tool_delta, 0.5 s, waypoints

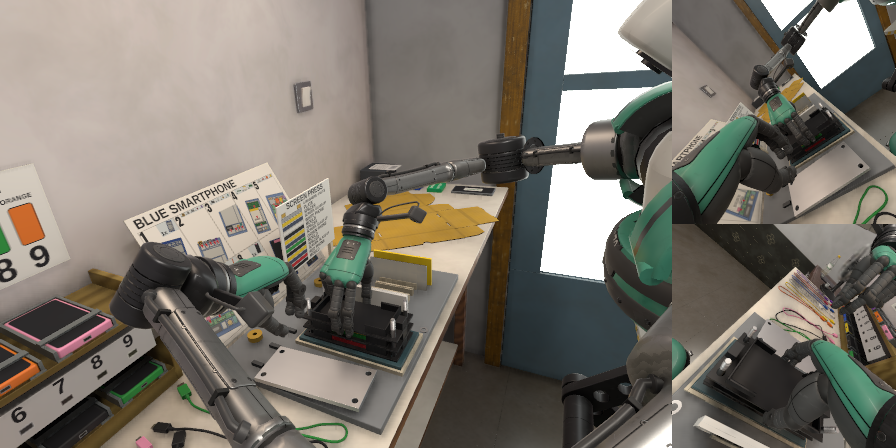R -2 423 594, -1 100 -3, -47 -3 -88, 74, tips 15 3 125, 24 92 126, 7 92 125, -10 43 56, -22 42 51. L -97 327 461, 16 94 30, -46 35 -82, 17, tips 15 -31 125, 23 -63 126, 6 -63 126, -10 -40 66, -22 -39 60. Base. Camera 494, -3 38 92, 100 9 0

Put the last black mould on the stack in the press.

R501500501t500499500i500501500m500501500r500500500l501499501 L500500500500500500501t500500500r500500500l500500499 B500500500
